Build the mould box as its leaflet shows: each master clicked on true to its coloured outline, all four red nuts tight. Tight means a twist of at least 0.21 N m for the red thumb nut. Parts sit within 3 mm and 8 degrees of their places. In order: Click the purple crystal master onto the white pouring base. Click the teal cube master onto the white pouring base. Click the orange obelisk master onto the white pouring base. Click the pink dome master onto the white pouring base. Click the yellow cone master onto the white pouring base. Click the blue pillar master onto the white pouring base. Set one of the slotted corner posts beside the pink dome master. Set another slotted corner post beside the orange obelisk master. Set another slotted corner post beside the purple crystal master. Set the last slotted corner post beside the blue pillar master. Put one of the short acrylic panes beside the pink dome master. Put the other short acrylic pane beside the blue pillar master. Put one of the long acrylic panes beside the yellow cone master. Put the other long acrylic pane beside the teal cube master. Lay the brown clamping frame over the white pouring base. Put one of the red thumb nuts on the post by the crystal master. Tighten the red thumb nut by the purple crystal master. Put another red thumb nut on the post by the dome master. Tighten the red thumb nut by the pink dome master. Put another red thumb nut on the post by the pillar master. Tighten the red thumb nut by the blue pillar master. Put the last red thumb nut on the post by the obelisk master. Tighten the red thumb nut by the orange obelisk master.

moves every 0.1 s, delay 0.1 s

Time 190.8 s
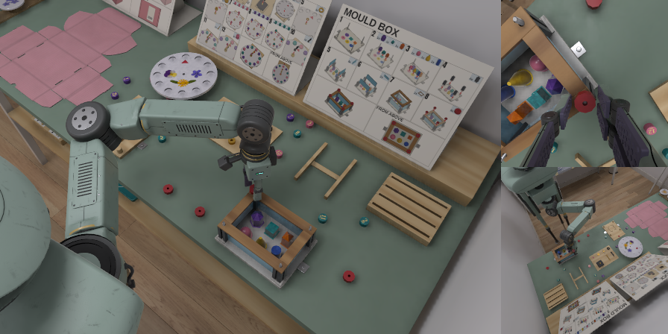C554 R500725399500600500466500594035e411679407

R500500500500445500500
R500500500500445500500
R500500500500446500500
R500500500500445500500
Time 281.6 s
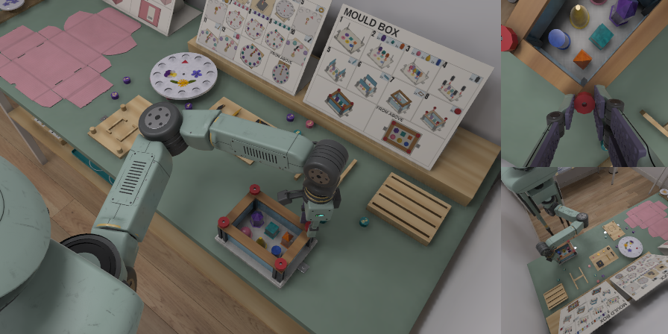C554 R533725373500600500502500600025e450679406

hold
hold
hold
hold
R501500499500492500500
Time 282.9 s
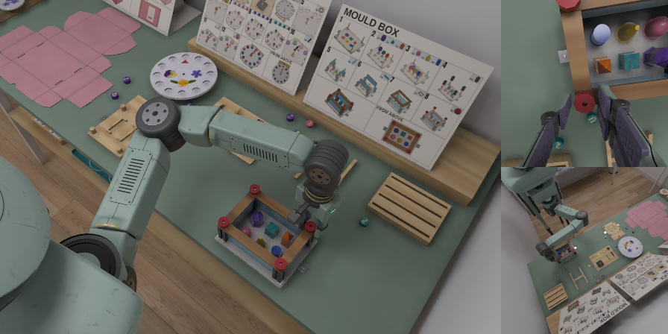C554 R533725373500600500424500565035e450674406

R500499500500447500500
R500500500500447500500
R500500500500447500500
R500500500500447500500
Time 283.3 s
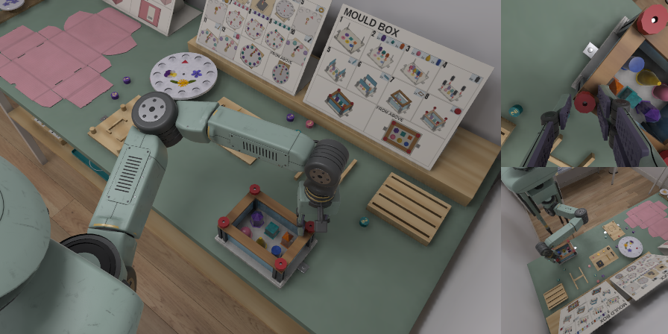C554 R533724373500600500400500492035e449669405

R500500500500447500500
R500500500500447500500
R500500500500447500500
R500499500501446500500e499496499
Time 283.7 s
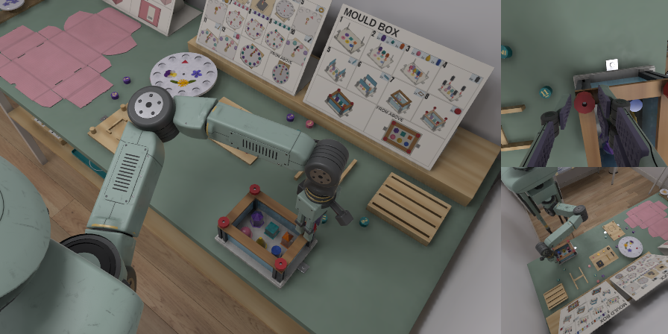C554 R533725372500600500435499424035e448663403

R500500500500447500500e499502501
R500501500500447500500
R500500501500447500500e500503501
R500499500500447500500
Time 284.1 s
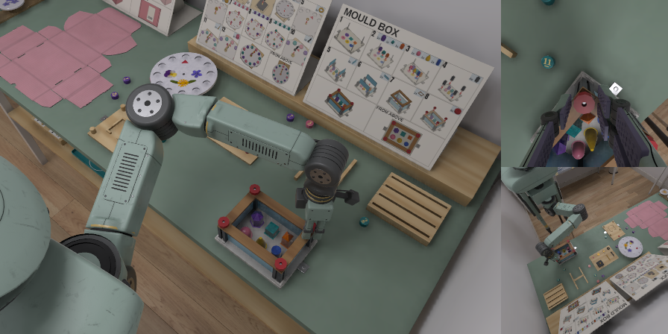C554 R533725373500600500508500400035e448661402

R500500500500446500500e499496499
R500500500501447500500e500502501
R500500499500448500500e500504501
R500501500500446500500e499499500
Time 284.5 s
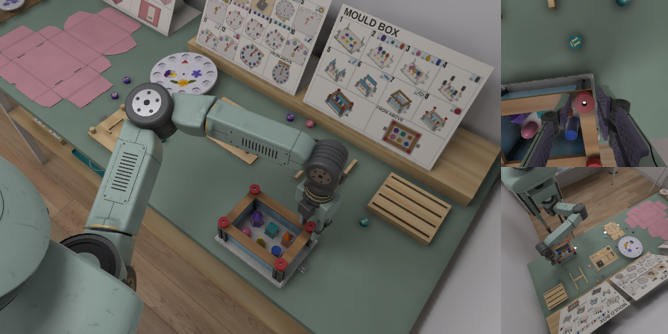C554 R533724373500600500576500435035e448661403

R500500501500447500500e500502501
R500499500500447500500
R500500500500447500500e499492497
R500500500500447500500
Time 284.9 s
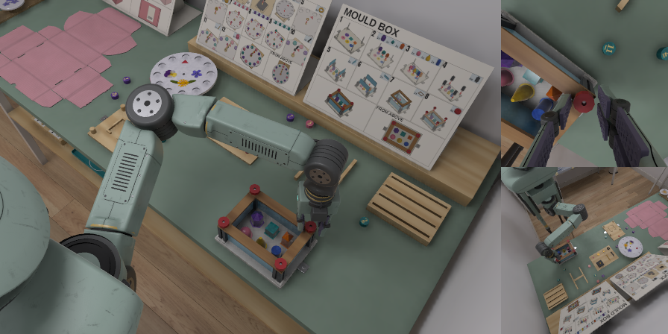C554 R533724373500600500600500509035e448661403

R500500500500451500500
R500500500500469500500
R500500500500488500500
hold
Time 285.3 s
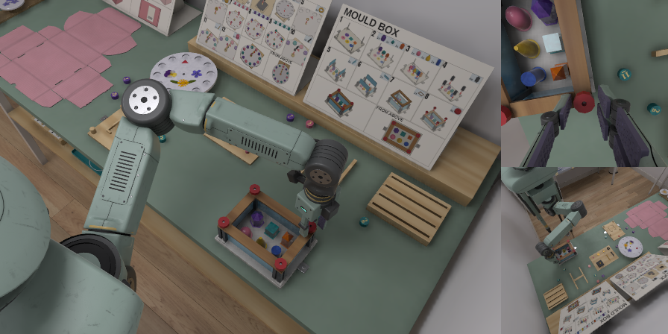C554 R533724373500600500573500568035e448656401

R500500500500500500465
hold
hold
hold
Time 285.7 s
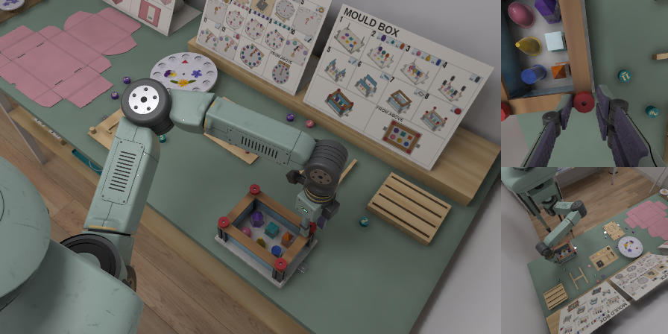C554 R533724373500600500572500569030e447656400

hold
hold
hold
hold
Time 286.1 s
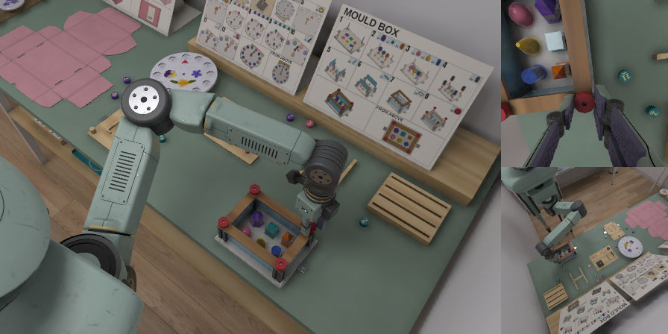C554 R533724373500600500572500569025e447656400

hold
hold
R500500500500524500500
R500500500500547500500
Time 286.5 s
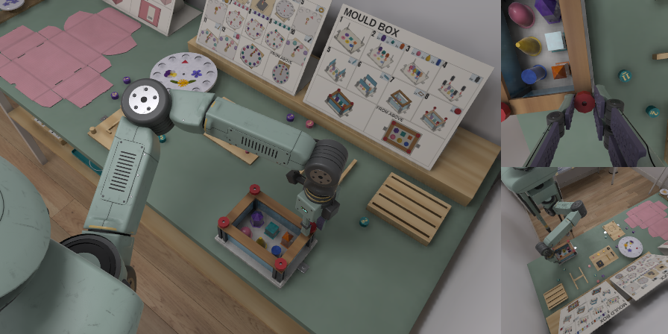C554 R533724373500600500572500569025e448656400

R500500500500555500500
R500500500500557500500e502518506
R500500500500556500500
R500500500500557500500
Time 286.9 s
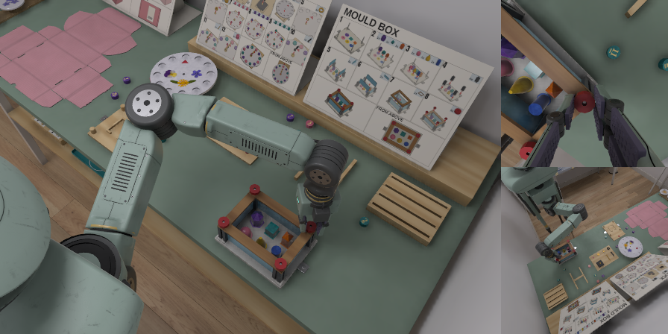C554 R533725373500600500600500501025e448662403

R500500500500556500500
R501499500500556500500
R501499500500556500500
R501499500500557500500e503515503
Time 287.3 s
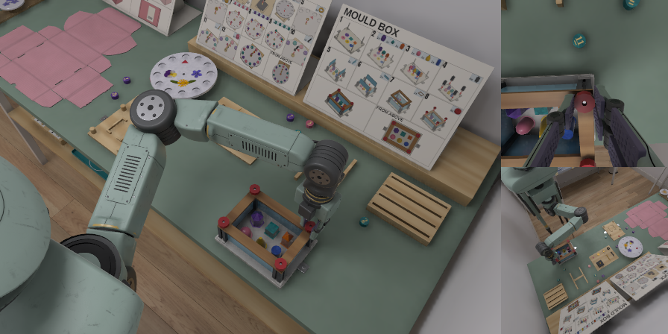C554 R533725373500600500568500427025e449668405

R501499500500556500500
R501499500500557500500
R501499500500557500500
R501499500500556500500
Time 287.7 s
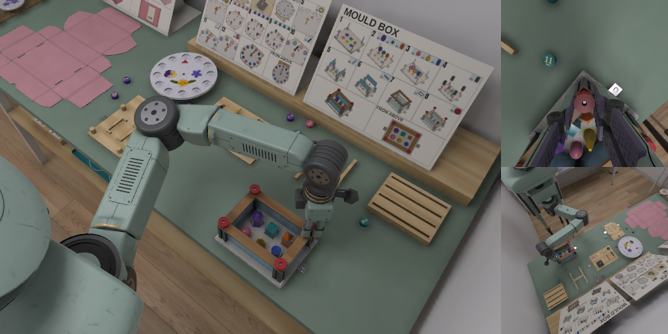C554 R533725373500600500491500400025e449674406

R501499500500556500500
R501499500500557500500
R501499500500558500500e502498499
R501499500500557500500
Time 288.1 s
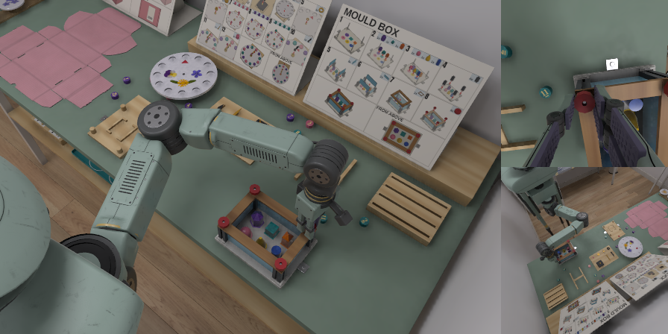C554 R533725373500600500420500439025e450678406

R501499500500556500500
R501499500500556500500
R501499499500557500500e501495499
R500499500500557500500e497488499
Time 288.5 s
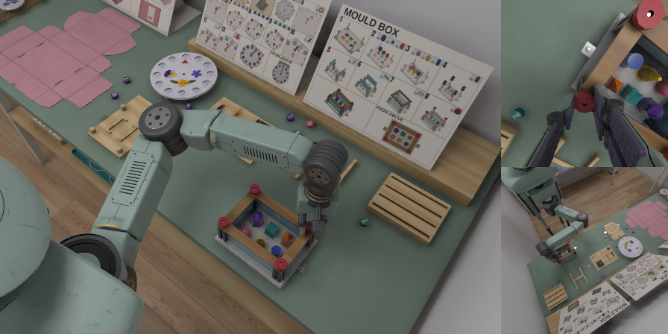C554 R533725373500600500402500518025e451679406

R500499500500555500500
R500499500500555500500
R500499500500557500500
R500499500500555500500
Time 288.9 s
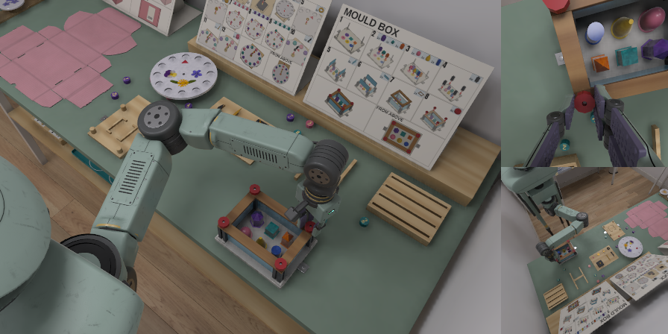C554 R533725373500600500447500585025e450678406

R500499500500545500500
R500499500500533500510
R500499500500519500500
hold
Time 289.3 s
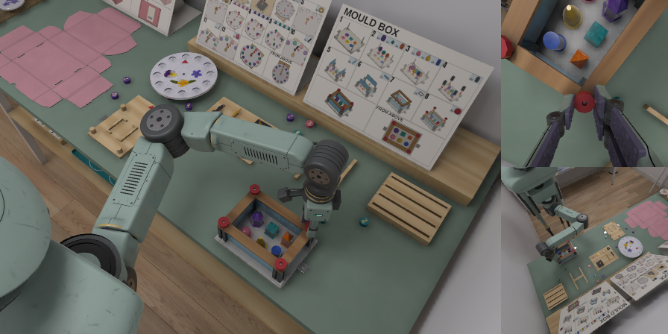C554 R533725373500600500511500599025e451681406

hold
hold
hold
R500500500500477500500
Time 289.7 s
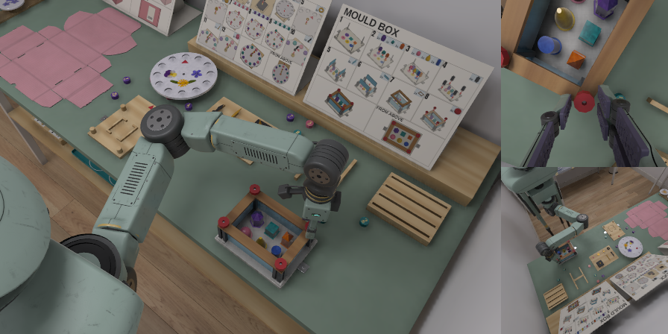C554 R533724373500600500517500599035e451681406

R500500500500455500500
R500500500500447500500
R500500500500446500500
R500500500500445500500
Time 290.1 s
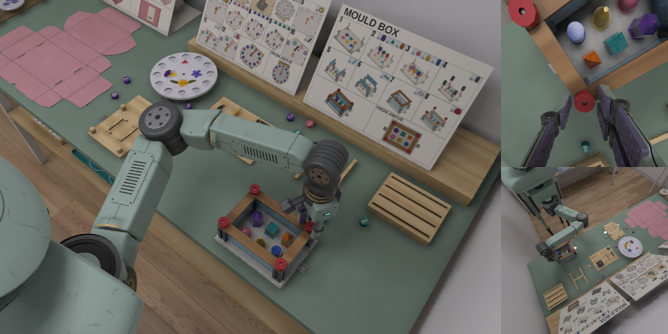C554 R533725373500600500457500590035e451678406

R500500500500445500500
R500500500500446500500
R500500500500446500500
R500499500500445500500
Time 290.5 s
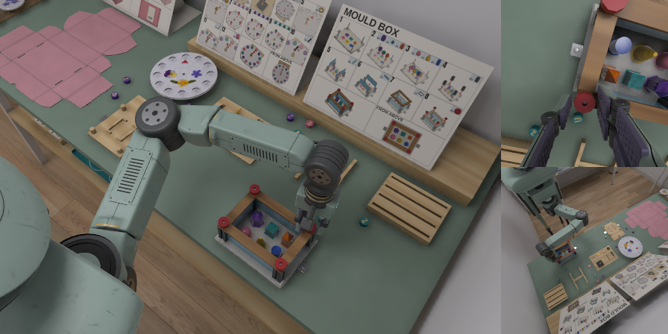C554 R533725373500600500405500530035e450674406

R500499500500446500500e498492499
R500500500500445499500
R500500500500445499500
R500500500500445500500
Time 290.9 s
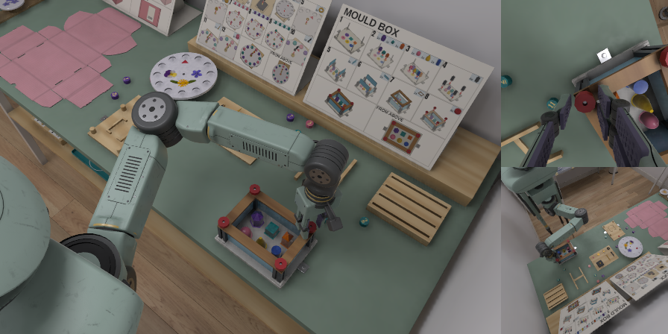C554 R533724373500600500412500452035e449669405

R500500500500445500500
R500500500500445500500
R500500500500445500500
R500500500500445500500e498490497
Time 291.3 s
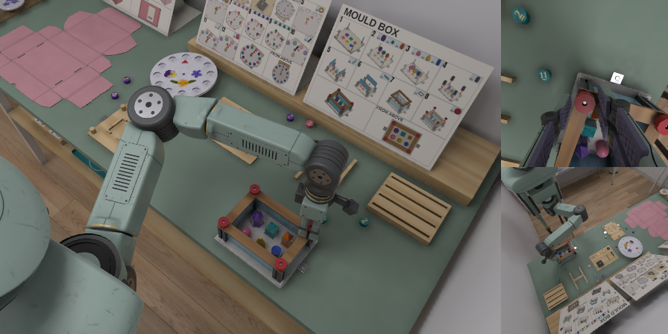C554 R533725373500600500475500403035e448664403

R500500500500446500500e499500500
R500500500500446500500
R500500500500445500500e500502501
R500499500500446500500e500505502
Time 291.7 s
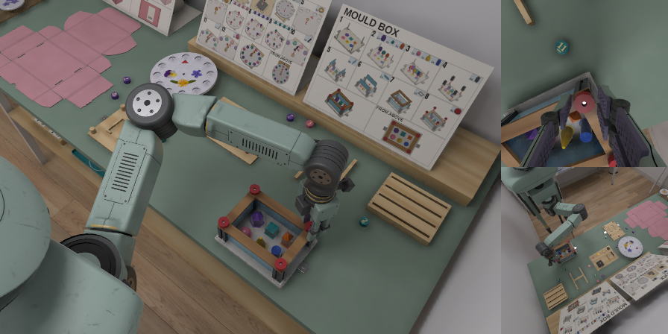C554 R533725373500600500552500415035e448661402

R500500500500446500500
R500500500500445500500e499497499
R500500500500446500500e500503501
R500500500500446500500
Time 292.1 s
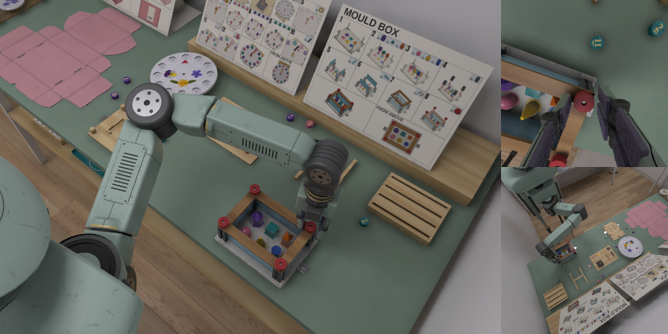C554 R533724372500600500598500479035e448661402

R500500500500446500500e500502501
R500500500500446500500e500503501
R500501500500450500500
R500500500500468500500
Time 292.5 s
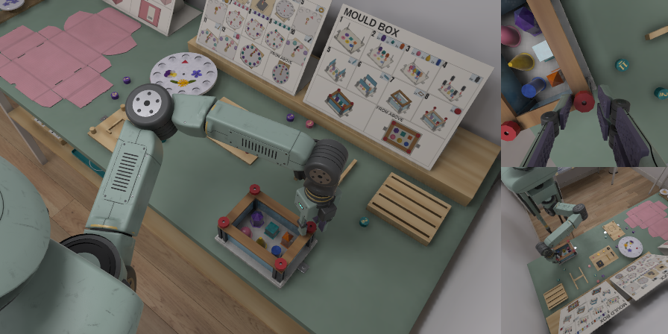C554 R533725373500600500583500555035e448661403

hold
hold
R500500500500500500465
hold
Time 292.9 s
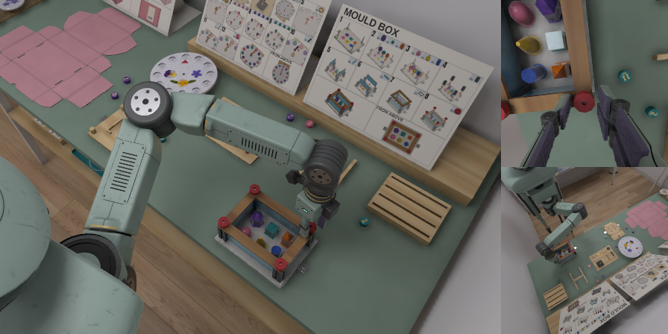C554 R533724373500600500571500570035e448659402

hold
hold
hold
hold
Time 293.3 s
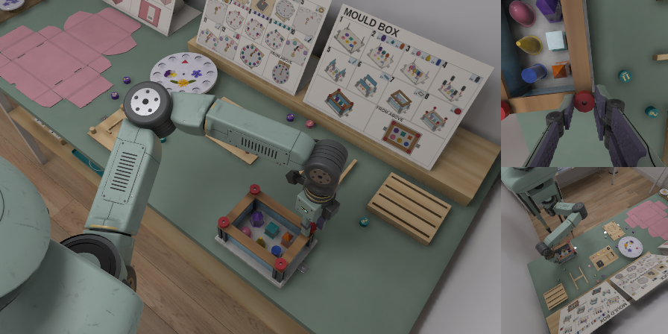C554 R533724373500600500571500570026e448659402

hold
hold
hold
hold
R500500500500523500500e501509503
